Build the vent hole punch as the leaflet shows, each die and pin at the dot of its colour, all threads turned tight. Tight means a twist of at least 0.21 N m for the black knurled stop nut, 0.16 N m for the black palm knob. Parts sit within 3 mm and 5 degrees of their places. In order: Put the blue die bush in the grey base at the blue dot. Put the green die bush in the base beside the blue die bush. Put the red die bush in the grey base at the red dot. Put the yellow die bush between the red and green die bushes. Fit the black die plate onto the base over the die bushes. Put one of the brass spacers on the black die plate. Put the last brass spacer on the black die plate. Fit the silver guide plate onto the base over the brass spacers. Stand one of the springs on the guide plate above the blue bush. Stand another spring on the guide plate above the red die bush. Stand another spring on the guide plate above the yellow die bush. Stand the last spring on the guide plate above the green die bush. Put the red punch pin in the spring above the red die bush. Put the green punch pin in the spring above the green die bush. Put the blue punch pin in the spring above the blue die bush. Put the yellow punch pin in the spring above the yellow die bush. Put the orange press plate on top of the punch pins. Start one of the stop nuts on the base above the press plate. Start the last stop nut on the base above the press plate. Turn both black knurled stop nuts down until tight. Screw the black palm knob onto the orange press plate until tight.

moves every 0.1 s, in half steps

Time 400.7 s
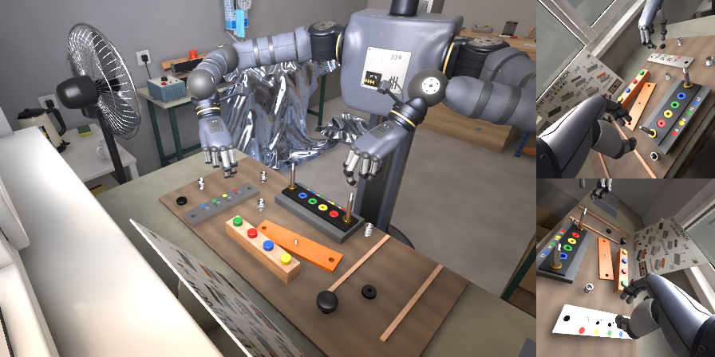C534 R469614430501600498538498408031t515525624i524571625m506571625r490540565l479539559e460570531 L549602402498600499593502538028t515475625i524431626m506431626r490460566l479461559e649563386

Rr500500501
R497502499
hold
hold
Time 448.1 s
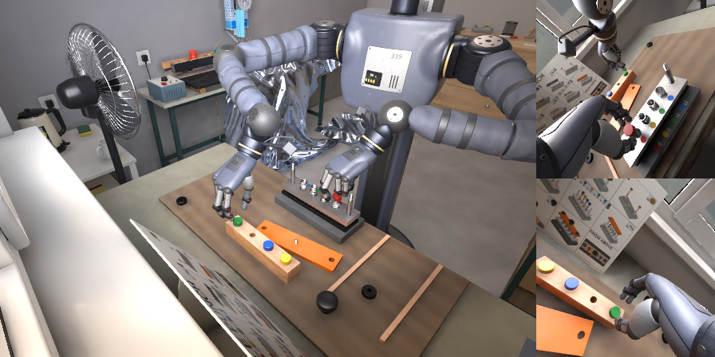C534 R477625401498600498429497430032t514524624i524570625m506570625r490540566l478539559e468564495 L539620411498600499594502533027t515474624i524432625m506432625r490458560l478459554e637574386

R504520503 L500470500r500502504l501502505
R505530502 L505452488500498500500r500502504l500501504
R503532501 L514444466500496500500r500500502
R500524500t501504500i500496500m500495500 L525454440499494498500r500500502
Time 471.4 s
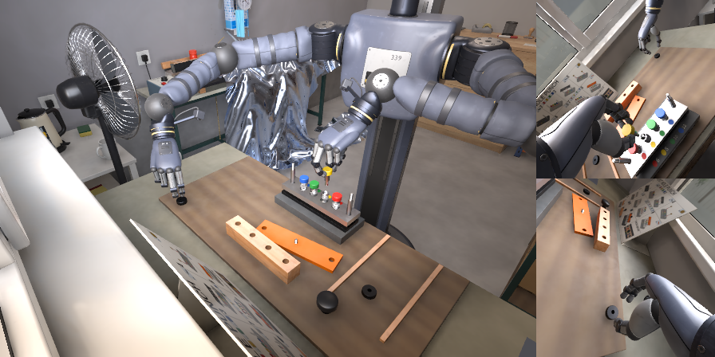C534 R434631433500600500526500403037t515521624i524573625m507573625r490541566l479539559e460568525 L532606418497600499591503542017t515470624i524438625m506437626r490457556l478458551e624567385

L500510504504502503500
L500518504
L500524500
L500528500
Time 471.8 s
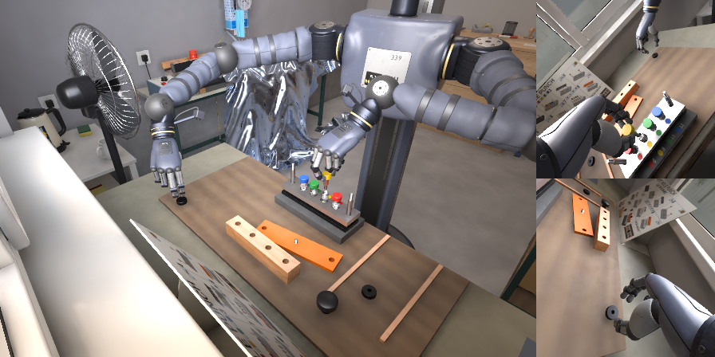C534 R434631433500600500526500403037t515521624i524573625m507573625r490541566l479539559e460568525 L532611418496600500591503541017t515470624i524438625m506437625r490457556l478458551e625570385

L500530500
L500530500
L502528499
L502524499
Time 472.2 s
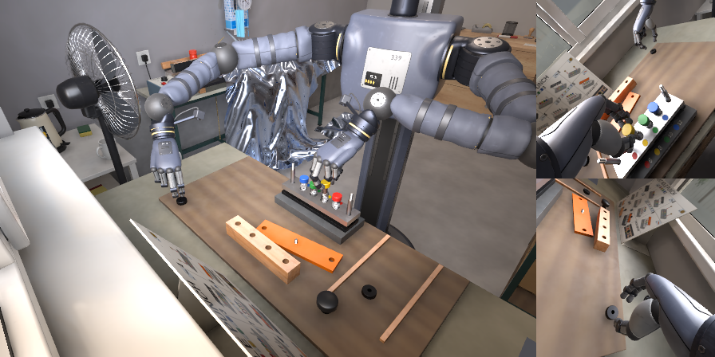C534 R434631433500600500526500403037t515521624i524573625m507573625r490541566l479539559e460568525 L532617418497600500591503541017t515470624i524438625m506437625r490457556l478458551e626574386

L500520500e501506502
L501516502e500500500
L501512502e501506502
L500510500e501508502
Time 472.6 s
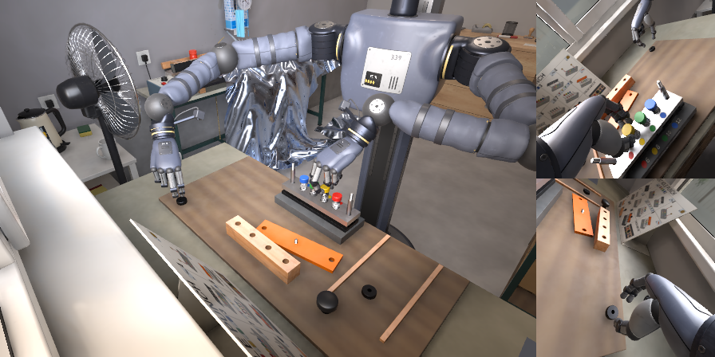C534 R434631433500600500526500403037t515521624i524573625m507573625r490541566l479539559e460568525 L532620418496600500591503541017t515470624i524438625m506437625r490457556l478458551e626575386

L500508500e501506502
L500506500e500502500
hold
hold
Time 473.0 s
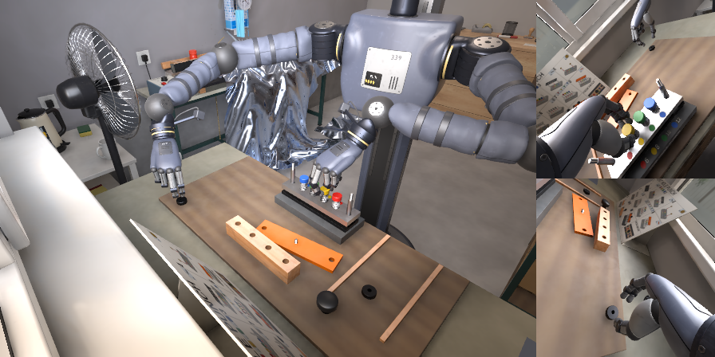C534 R434631433500600500526500403037t515521624i524573625m507573625r490541566l479539559e460568524 L532621418496600500591503541017t515470624i524438625m506438625r490457556l478458551e626576386

hold
Lt500494499i500502500m500504499
Lt500498500i500501500m500501500
Lt500501500i500499500m500499500
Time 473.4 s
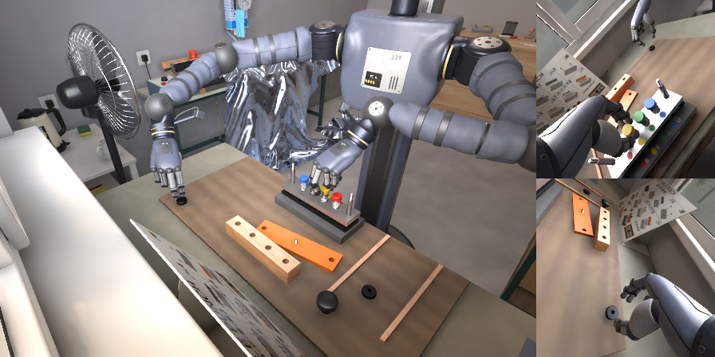C534 R434631433500600500526500403037t515521624i524573625m507573625r490541566l479539559e460568525 L532621418496600500591503541018t515471624i524438625m506437626r490457556l478458551e626576386

Lt500502500i500498500m500498500
Lt500503500i500496500m500497500
Lt500504500i500496500m500496500
Lt500503500m500496500r500500501l500500501
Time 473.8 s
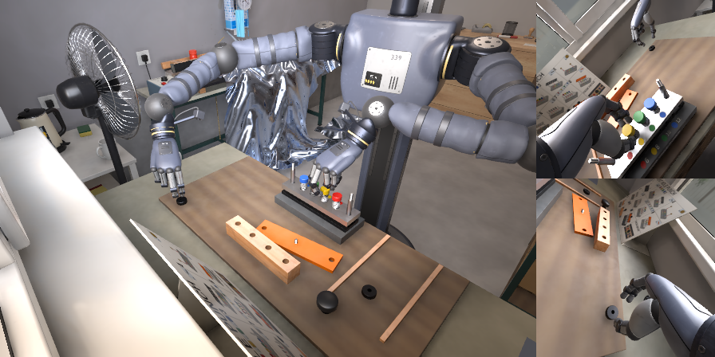C534 R434631433500600500526500403037t515521624i524573625m507573625r490541566l479539559e460568525 L532621418496600500591503541025t515474624i524434625m506433626r490457556l478458551e626576386

Li500497500r500502504l500501504
Lr500501503l500501503
Lr500502506l501502505
L500498500t500504500i500496500m501496499r500501505l500500503
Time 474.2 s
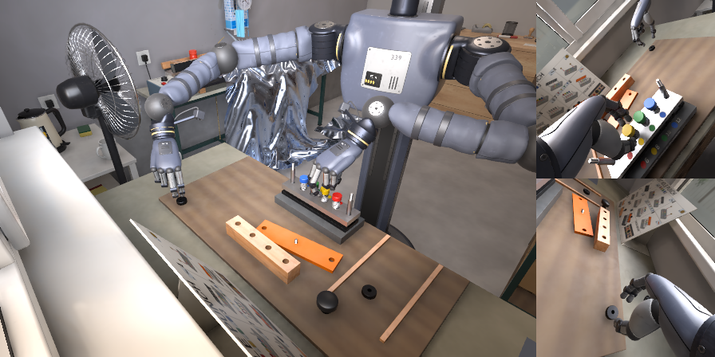C534 R434631433500600500526500403037t515521624i524573625m507573625r490541566l479539559e460568525 L532621418496600500591503541029t515475624i524431625m506431626r490459561l478460555e626576386

L500482500500498500500t500512500i500488500m501488499r500500504l500500503
L499466498500496500500t500515500i500485500m500485500r500500502l500500502
L493456490500488500500m500488500r500500502
L484460477500480500500
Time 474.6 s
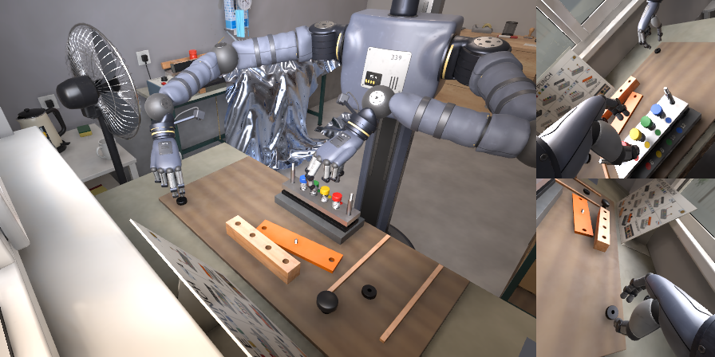C534 R434631433500600500526500403037t515521624i524573625m507573625r490541566l479539559e460568525 L531614417496600500588503547058t515489624i524417625m506416625r490459565l478460558e625573386

L472484463499474498500r500500502l501500501
L463512451499472498500
L455530440499472498500e463506508
L451536431500470500500l500501501
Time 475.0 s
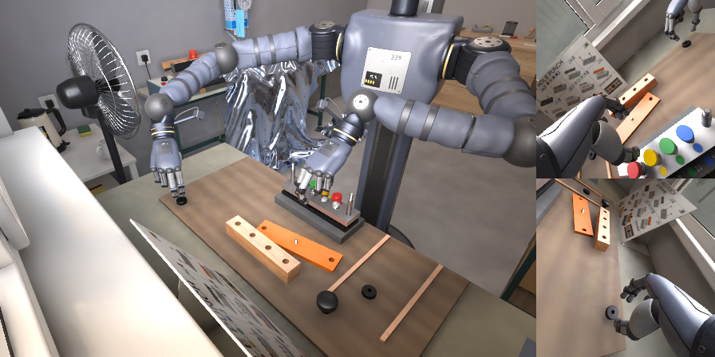C534 R434631433500600500526500403037t515521624i524573625m507573625r490541566l479539559e460568525 L522617405498600499577502564060t515491624i524416625m506415625r490459566l479460559e618573387

L452536433500470500500
L457538439500472500500
L466540452499476498500
L475542465497478499500
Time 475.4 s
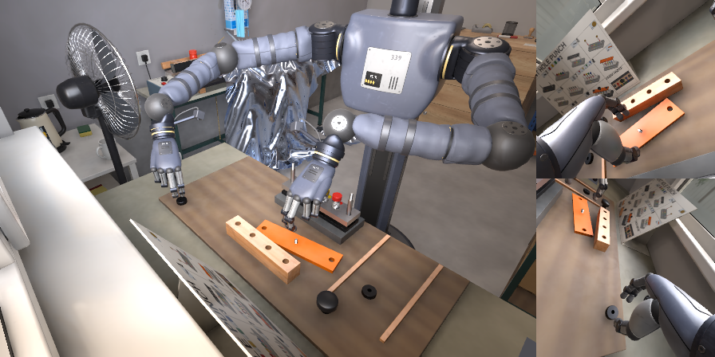C534 R434631433500600500526500403037t515521624i524573625m507573625r490541566l479539559e460568525 L514625393499600499563501577060t515491624i524416625m506415625r490459566l478461560e609576390

L486540482498484501500
L494532492498490501500
L499522498500494500500e493504504
L500512500500496500500
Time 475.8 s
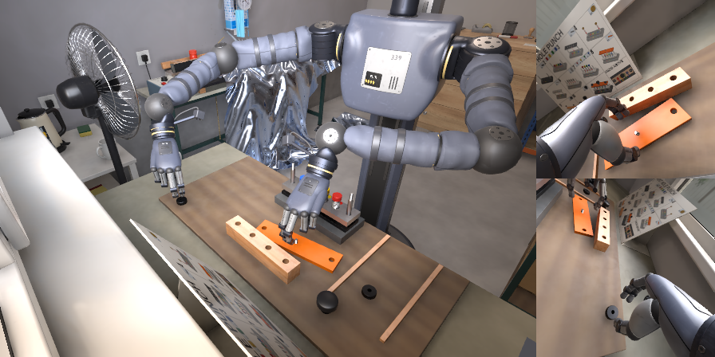C534 R434631433500600500526500403037t515521624i524573625m507573625r490541566l479539559e460568525 L513631392499600499557501582060t515491624i524416625m506415625r490459566l478461560e606580392

hold
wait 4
Lt500503500i500497500m500497500
hold
hold
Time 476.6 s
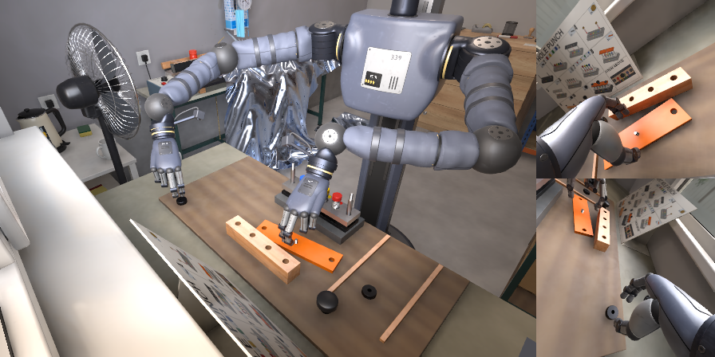C534 R434631433500600500526500403037t515521624i524573625m507573625r490541566l479539559e460568525 L513632392499600499557502582065t515493624i524413625m506413625r490459566l478461560e606579392

hold
L500506500
L500518500
L501530502500498500500
L501534502
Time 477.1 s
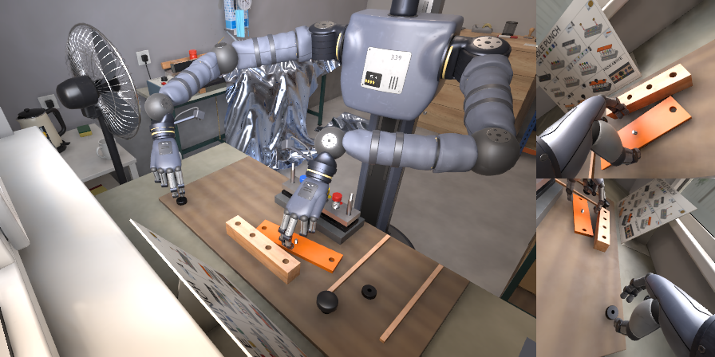C534 R434631433500600500526500403037t515521624i524573625m507573625r490541566l479539559e460568525 L513635392499600499556502583065t515493624i524413625m506413625r490459566l478461560e606581392

L501534502
L500530500
L500522500
L500514500
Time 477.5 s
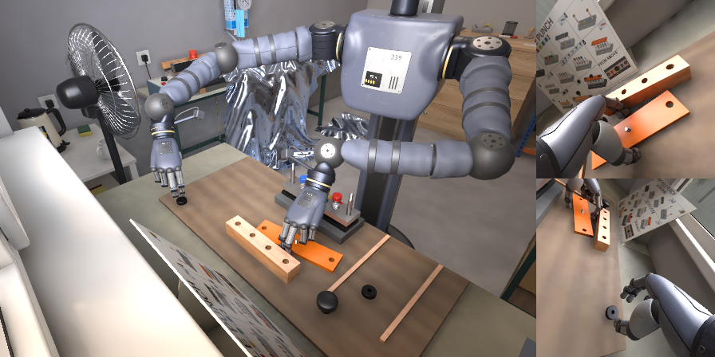C534 R434631433500600500526500403037t515521624i524573625m507573625r490541566l479539559e460568525 L513641392499600498556502583065t515493624i524413625m506413625r490459566l478461560e606585393

hold
hold
hold
Lt500491500i500509500m500508500
Lt500487500i500512500m500512500
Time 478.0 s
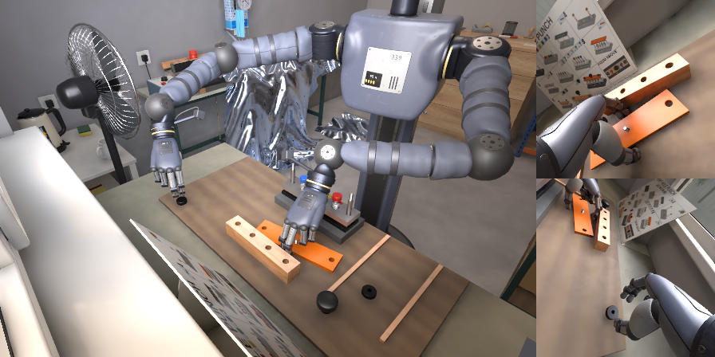C534 R434631433500600500526500403037t515521624i524573625m507573625r490541566l479539559e460568525 L513642392499600498556503583062t515492624i524415625m506415625r490459566l478461560e606585394

L499502498t500487500i500512500m500512500
Lt500493500i499500500m501500500
Lt501488499i499503500m500503499r500500499l501500499
Lt502476496i498510498m500509497r500500497l501500497
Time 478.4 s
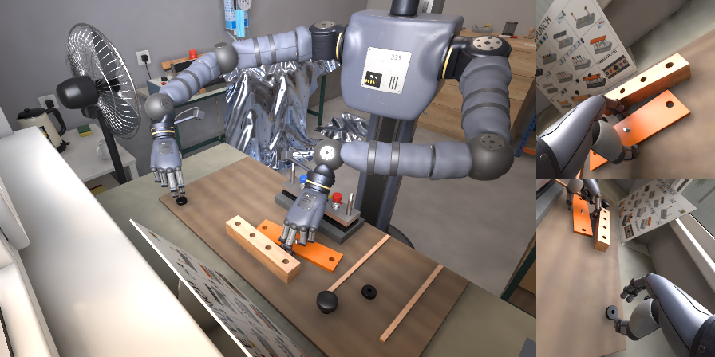C534 R434631433500600500526500403037t515521624i524573625m507573625r490541566l479539559e460568525 L513642392499600499556502583052t514487624i524420626m506420625r490459566l479461559e606585394

Lt503468493i499516497m499516496
Lr500500497
Lt503467492i499517497m499517496r500500497l501500497
hold
Lr500500497
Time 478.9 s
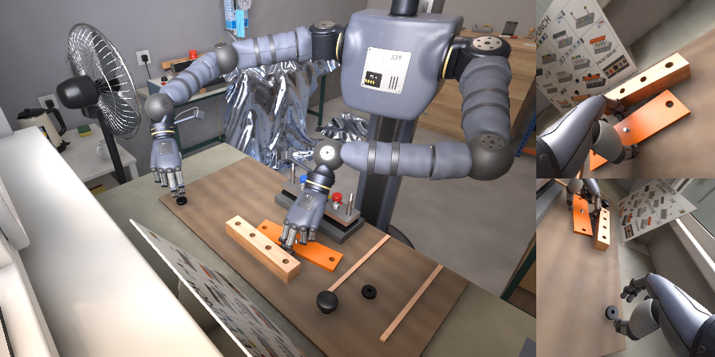C534 R434631433500600500526500403037t515521624i524573625m507573625r490541566l479539559e460568525 L513642392499600499556501583050t515486624i524421625m506421625r490460561l480461555e606585394

Lr500500497l500500498
hold
L502492499r500499497l500499498
L502474499
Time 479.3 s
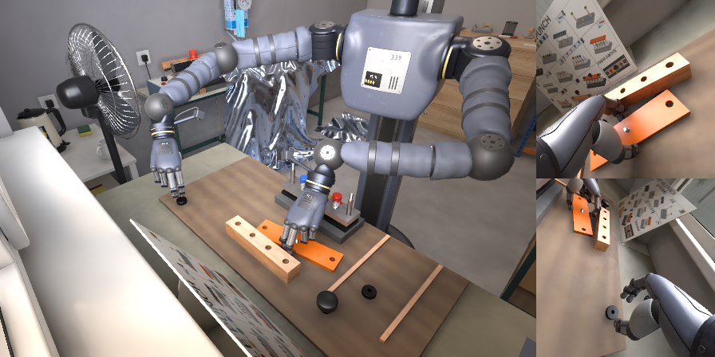C534 R434631433500600500526500403037t515521624i524573625m507573625r490541566l479539559e460568525 L513641392499600499556501583050t515486625i524421625m506421625r491459558l479461552e606585393

L500448500498502501500
L500424504500504500500r499499499l500499499e500458487
L505410513500508500500e505452484
L511406521500510500500e508452485
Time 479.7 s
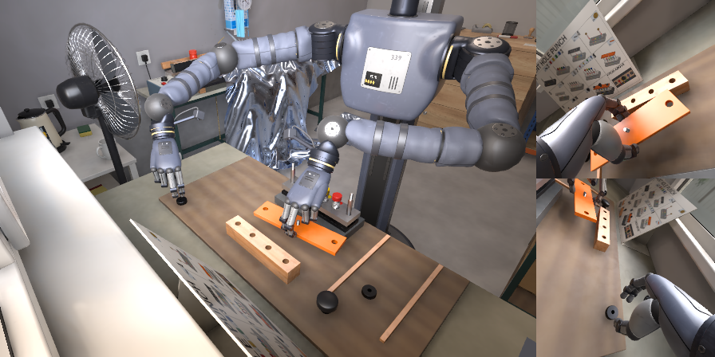C534 R434631433500600500526500403037t515521624i524573625m507573625r490541566l479539559e460568525 L513625393499600498560502580050t515486625i524421625m506421625r490458557l479459551e607578391

L522414538500512500500r500499499l500499499
L532422553500512500500
L540438569500514500500
L544450576500512500500
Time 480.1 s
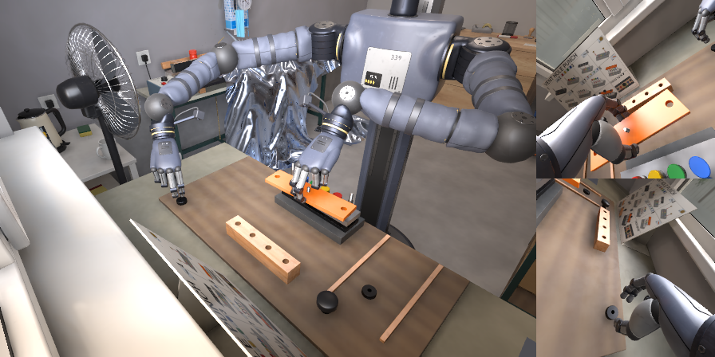C534 R434631433500600500526500403037t515521624i524573625m507573625r490541566l479539559e460568524 L520610405498600498567503574050t515486625i524421625m506421625r490458556l478458551e610571388

L544460581500512500500e506480495
L543466579500512500500e501482497
L537484562501510497500e499490498
L520508535
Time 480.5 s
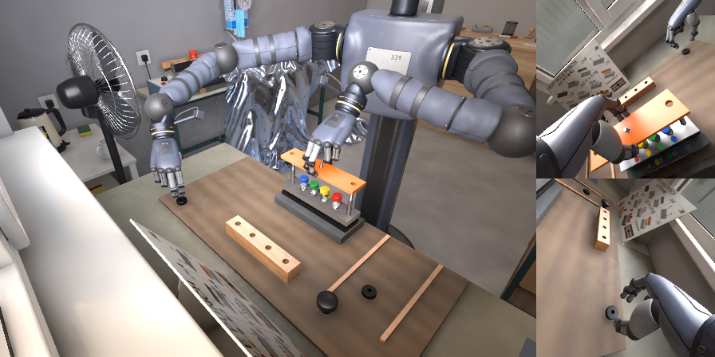C534 R434631433500600500526500403037t515521624i524573625m507573625r490541566l479539559e460568524 L529606420499600498572502569050t515486625i524421625m506421625r490458556l478458551e611568388

L507520514502502499500
L502514504
L501508502
hold
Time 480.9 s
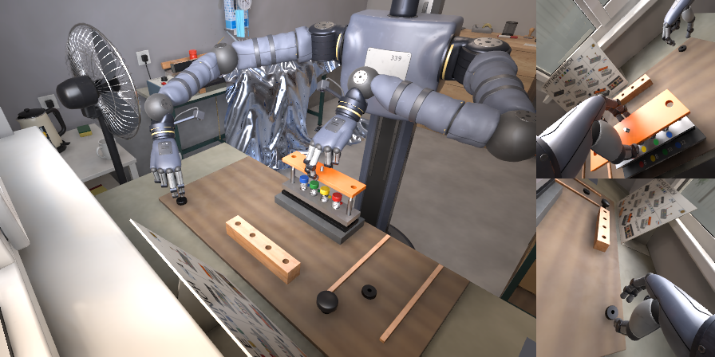C534 R434631433500600500526500403037t515521624i524573625m507573625r490541566l479539559e460568525 L529609421499600499573502569050t515486625i524421625m506421625r490458556l478458551e611570388

hold
hold
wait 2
R502510504500502500500 L501502502499502498500
R504522507 L499508503
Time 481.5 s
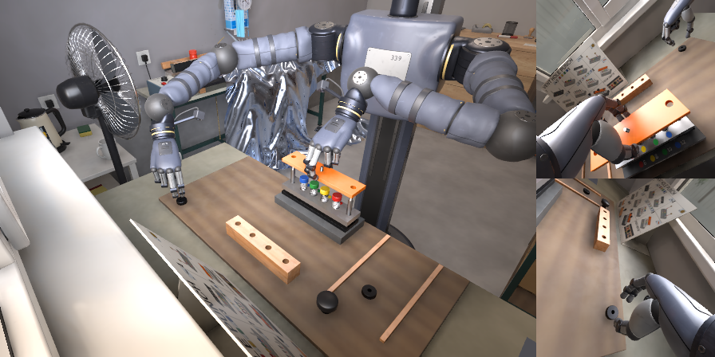C534 R434632433500600500525500403037t515521624i524573625m507573625r490541566l479539559e460569525 L529609421499600498573502568050t515486625i524421625m506421625r490458556l478458551e611570388

R503532505 L498512501499502498500
R501536502e504508498 L500512500t501467492r500499500
R502534499 L502514499
R502526499t500503500i500497500m500497500 L502516499
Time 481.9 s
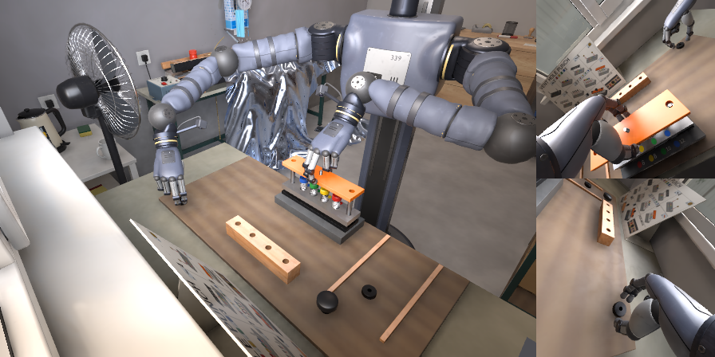C534 R434639434500600500525500403037t515521624i524573625m507573625r490541566l479539559e460571524 L529612421500600498574501568050t514486624i524421625m506421625r490457556l478458551e611572388

R501516502t500504500i500496500m500496500 L500518500
Rm500496500 L501516502
R500500500t500503500i500496500m500496500 L501512502
Rt500503500i500496500m500496500 L500510500
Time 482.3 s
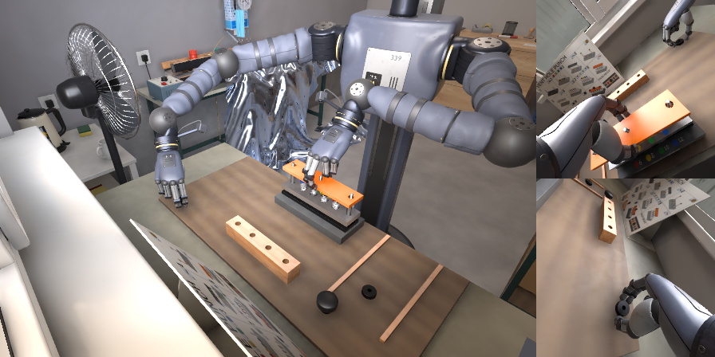C534 R434641434500600500525500403029t515525624i524569625m507569625r490541566l479539559e460572524 L529616421500600498574501568050t514486624i524421625m506421625r490457556l478458551e611574389

Rt500503500m500496500 L500506500
Rt500501500i500499500m500499500 L500504500
Rt501510497i499496499m500496498r500500498l500501499
Rt502520494i499492497m499491496r500500497l501500497
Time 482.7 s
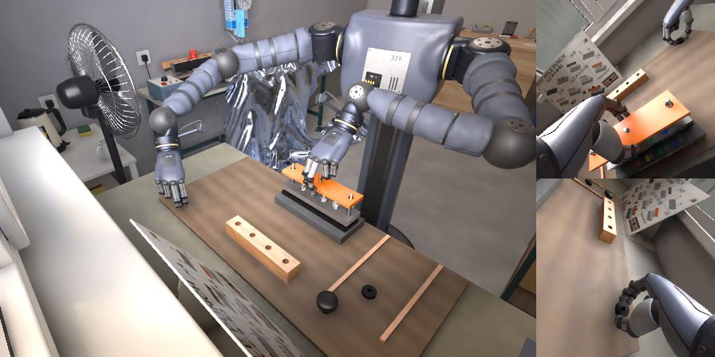C534 R434641434500600500525500403025t515527624i523566625m507567625r490541566l479539559e461572524 L529617421500600498573501568050t514486625i524421625m506421625r490457556l478458551e611575389

Rt502521493i499490497m499490496
Rt501519494i499490497r500500497l501501497
Rt501514496i499492498m500492497r500500497l501500497 L500500500t502475495i499513498m500512497
Rt500511497i499493498m500493498 Lt500491499i500504500m500504499
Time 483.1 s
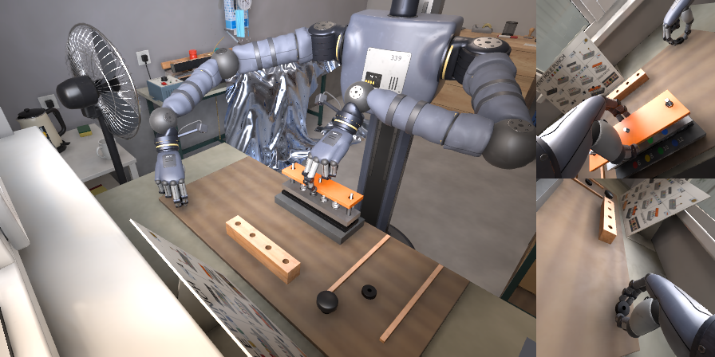C534 R434641434500600500525500403022t515529623i524565625m506566624r491541562l480539555e461572524 L529617421500600498573501568050t514487625i524421625m506421625r490457556l478458551e611575389

Rm500494498r499500497l500500498 L501500502500500500500t500501500i500499500m500499500
Rt500511498i499494499r499500497l500500498 Lt500502500i500498500m500498500
Rt501510498i499495499 Lt500503500i500497500m500497500
Rm500495499r500501497l500501498 Lt500503500i500496500m500496500
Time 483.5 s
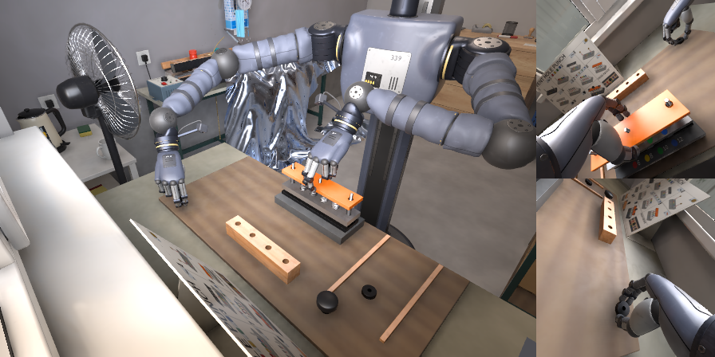C534 R434641434500600500525500403022t515528624i524565625m506566625r490540559l479539553e461572524 L529617421500600498573502568056t514490625i524418625m506418626r490457556l478458551e611575389

L502500499t500505500i500494500m500494500r500502503l500501503
Rt501509498i499496499m500496499 Lt500503500i500497500m500497500r500501503
R500496500t500508498r500501499l500501499 L502498499t501495500i500505500m500505500r500503509l501502509
R503480501500498500500t500507498i500497499 L500480500t501488500i500512500m500512500
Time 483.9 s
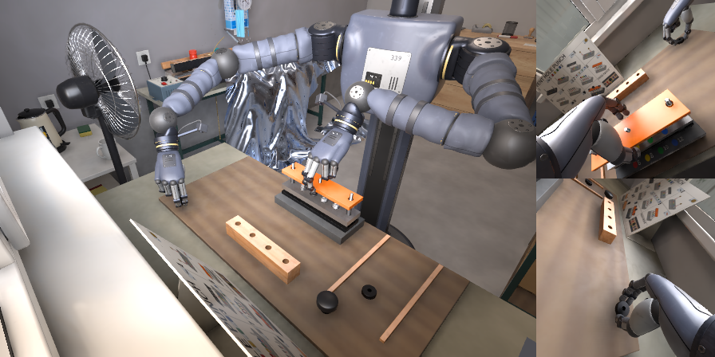C534 R434641434500600500525500403023t515528624i523565625m506566625r490542557l478541551e461572524 L529617421500600498573501568058t515490625i524418625m506417626r490460562l479461557e611575389

R510464502500496500500r500501499 L501458497i500511500r500501506
R530460502500492500500t500506499m500497499r500501499l500501500 L506440481t500496500i500505500m501506500
R551464503500488500500t500507499 L515436456t500497500i500502500m501502500e533456485
R573464502500484500500t501509498i499496499m500496498 L524462429500498500500t500500499i500501500m500501500
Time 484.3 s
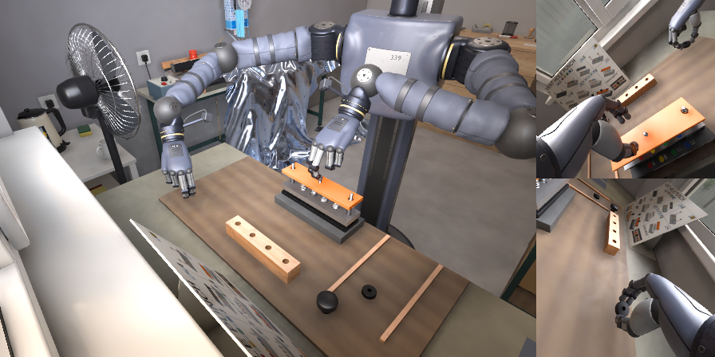C534 R442633434500600500532500405023t515527624i524565625m506566625r490543556l478542551e460569527 L530605414500600498573502568041t515482625i524426626m507426626r490460566l479461560e614568387

R590462503499482498500t501511497m500495498 L529494408t500493499i499505499m500504499r500500499l500500499
R598460506500482500500i499495499 L531518398502498499500t500499500i500501500m500501500r499500500
R599460505500482500500t501512497i499494499m500493498e499478523 L530524397t500493499i499503499m500503499r500500499
R599460505499482498500e498480514 L529526399t500501500i500498500m500498500r500500501
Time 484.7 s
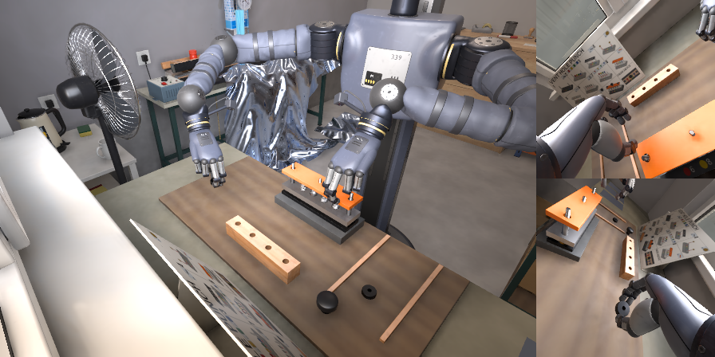C534 R462625435499600499544500410022t515528624i523565625m506566625r490543556l478542551e459564533 L537609393500600499572501569033t515477624i523429625m506429625r490460565l479461559e630568385

R598460506501482497500e498478505 L532524400
R598462506502480499500 L532524400l500500501
R598460503500480500500t501510497m500494498 L529526399501498502500
R598460503499482498500t501509498i499495499m500495499 L528530402e536500504
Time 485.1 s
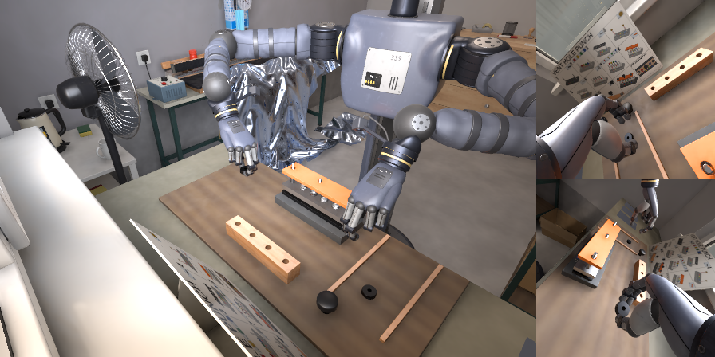C534 R483616436499600499556500417022t515528624i523565625m506566625r490543556l478542551e459561534 L543614372500600499572500569037t515479624i523427625m506427625r490460566l479461560e641570385

R598460506501482497500 L527538409e527504504
R598460506502482499500 L522554425
R597462504500482500500t500508498i500496499 L518572448500498500500
R588466504500482500500m500496498 L510562472
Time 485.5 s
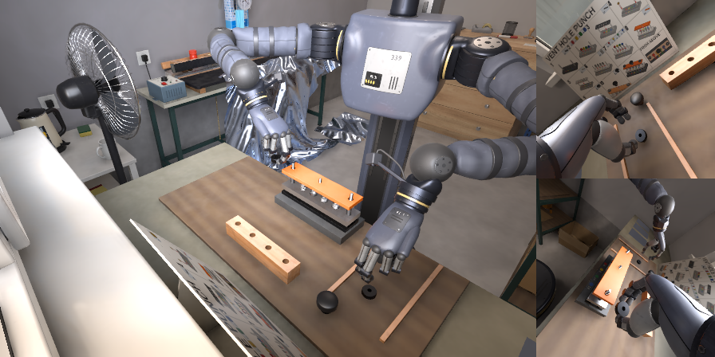C534 R504608438500600499567500425023t515527624i523565625m506566626r490543556l478542551e459557529 L548627358500600500571500570038t515479624i523427625m506426625r490460566l479461560e645573386

R574476504500484500500t500507498i500497499 L503544489
R547498503499488498500t500507499 L499524498
R522516502499492498500m500497499 L500512500500500500500
R507520501t501509498i499496499m500496499 L498504501
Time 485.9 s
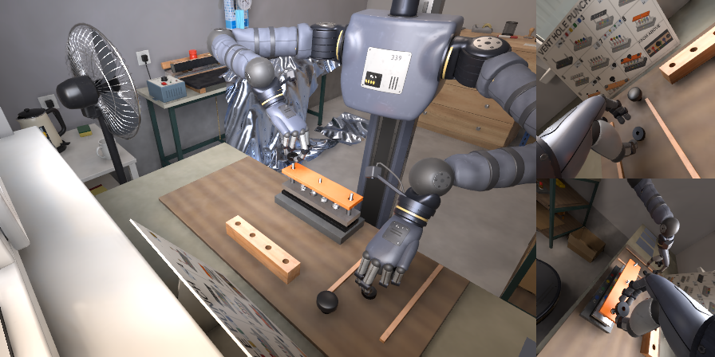C534 R513608438500600499572500431023t514527624i524565625m506566625r490543556l478542551e459557525 L548631357500600500571500570038t515479624i523427625m506426625r490460566l479461560e645576387

R503512501
Rt501508498i499497499
R500500500t501507498
R500500500t501505499i500497499m500497499r500500501
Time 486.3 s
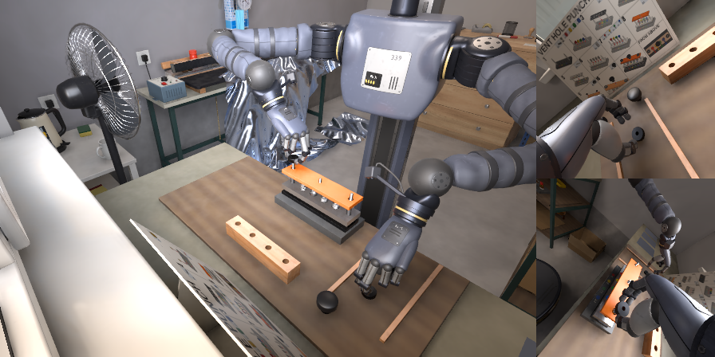C534 R513609438500600499572499431023t515527624i523565625m506566625r490543556l478542551e459558525 L548631357500600500572500570038t515479624i523427625m506426625r490460566l479461560e645576387

Rl501499501
Rt500507499m500496499
Rt500508498
Rt500506499m500497499
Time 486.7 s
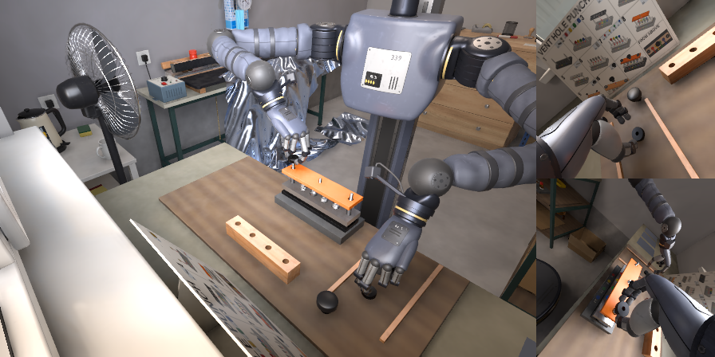C534 R513610438500600499572499431023t515527624i524565625m506566626r490543557l479541552e459558525 L548631357500600500572500570038t515479624i523427625m506426625r490460566l479461560e645576387

hold
Ri499498500r500500501l500500501 L500502500
R500502500t501505499 L503510501
R502504499502498499500 L503522501
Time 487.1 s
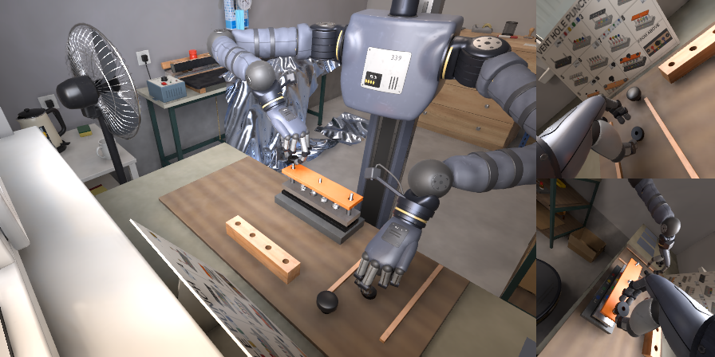C534 R513610438500600499572499431024t515527624i523565625m506566625r490542558l478541552e459558525 L548633357500600500572500570038t515479624i523427625m506426625r490460566l479461560e645576387

R502506499r500499501l500500501 L503532501
R502508499t500504499m500498499 L501536502
R500510500r500499501l501499501e499494498 L500532500
R501512502l501499501e499494498 L500526500t500497500i500503500m500504500
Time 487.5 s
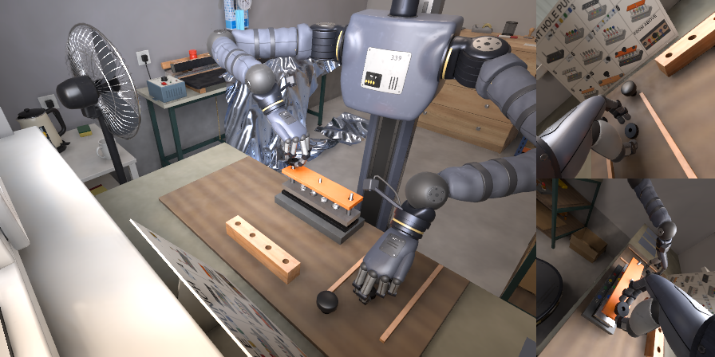C534 R513612438500600500573500432024t515527624i523565625m506566625r490541559l479540553e459558524 L548640357500600500571500570038t515479624i523427625m506427625r490460567l479461560e645580388

R500510500t500505499e500502500 L501516502t500496500i500504500e496500500
R501510502t500506499 L498506501m500505500
R500506500m500497499 L498500501500500500500t500496500i500504500m500505500
R500504500 Li500504500
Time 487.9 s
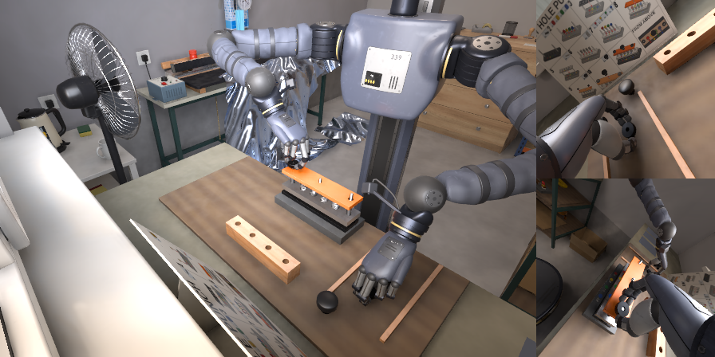C534 R513614438501600500573500432024t515527624i523565625m506566625r490541559l479540554e459559524 L548641357500600500571500570028t515475624i523432625m506432625r490460566l479461560e644580388

R502502499l500501500 Lt500497500m500503500
Lt500501500i500499500m500501500
Lt500493499i500502500m500504499r500500498l500500498
Lt501489497i499504499m500505498r500500497
Rr499501499l500500499 L500496500l501500497
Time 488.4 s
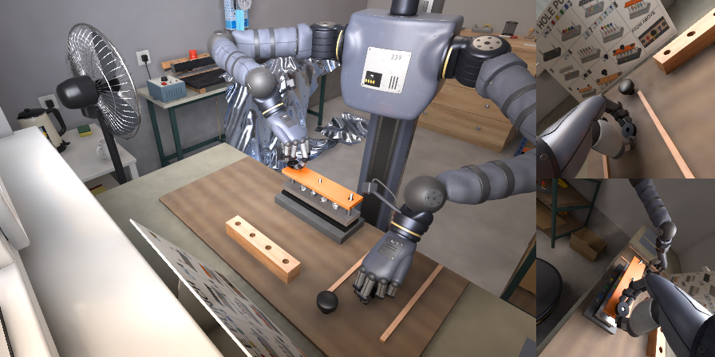C534 R513614438500600500573500432024t515527624i523565625m506566625r490541559l479541554e459559524 L548641357500600500571500570023t516472624i523434625m507434625r490460564l478461558e644580388

L500480500t500490498i500505499m500506498r500500497l501499497
L499462507t500489498i500506499m499507498r500500497
L498448535t500488497m499508497r500500497l501500498
L496442563t501487497r500500497l500500498
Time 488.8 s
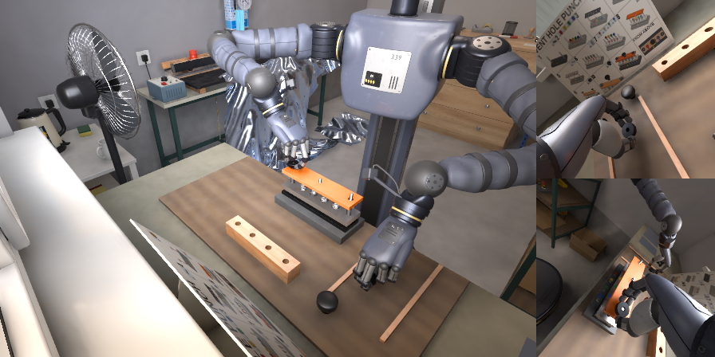C534 R513614438500600500573500432024t515526624i523565625m506565625r490542558l478541553e459559524 L548633362500600500571500570022t515472624i524435625m506435625r490460561l479460555e646577387

L496438579i499506498m500508497l500500498
L494440584m500508498r500499497l500500498
L493442587
L493442587t501489497i499504499m500506498r500499498l500499498e478478493
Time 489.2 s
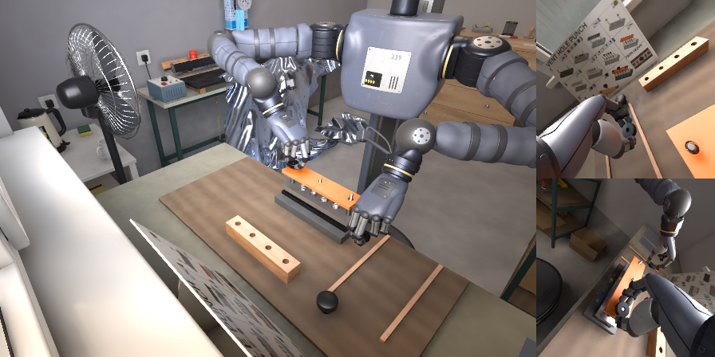C534 R513614438500600500573500432024t515526624i523565625m506565625r490542558l478541553e459559524 L547620380500600499571501570022t515472624i524435625m506435625r490459558l479460553e645574387

L493442587t501491498r500499498e478476491
L495442586t500492498i499503499m500505498e465476493
L494444584t500493498r499499499l500499499
L495452577i500503500m500504499r499498499
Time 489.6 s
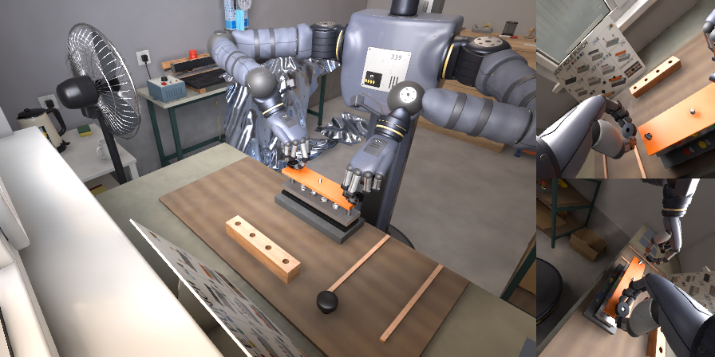C534 R513614438500600500573500432023t515526624i523565625m506565625r490542558l478541553e459559524 L545608398500600500571501570023t515473624i523435625m506435625r490458557l478458551e639570385

L495482552
L499510523t500490498m500505498r500499500
L502520508i499504499
L502512504t500492499
